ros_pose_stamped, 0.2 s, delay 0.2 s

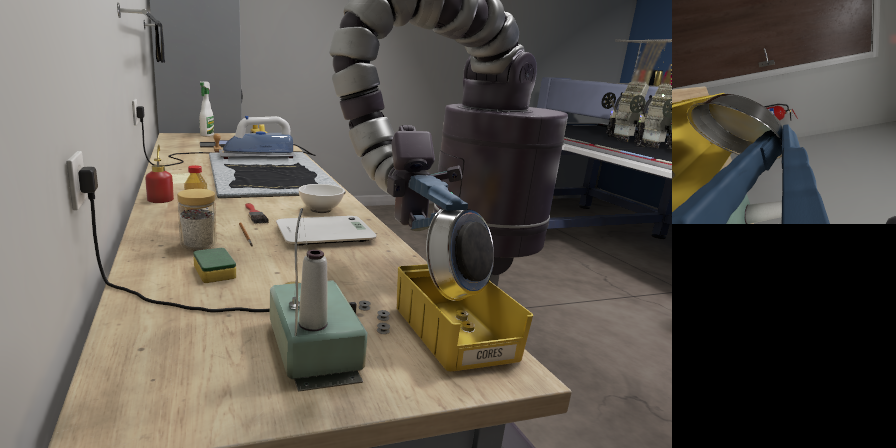R 374 456 204, 3 100 2, 1 -2 100, 4. Camera 751 1110 416, -27 -91 -32, -96 27 4
pose: {position: {x: 0.3740, y: 0.4564, z: 0.2041}, orientation: {x: 0.013, y: 0.700, z: 0.714, w: 0.006}}
gripper: {position: 0.0042}

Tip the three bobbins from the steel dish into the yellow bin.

pose: {position: {x: 0.3691, y: 0.4673, z: 0.2152}, orientation: {x: -0.002, y: 0.725, z: 0.689, w: 0.023}}
gripper: {position: 0.0000}
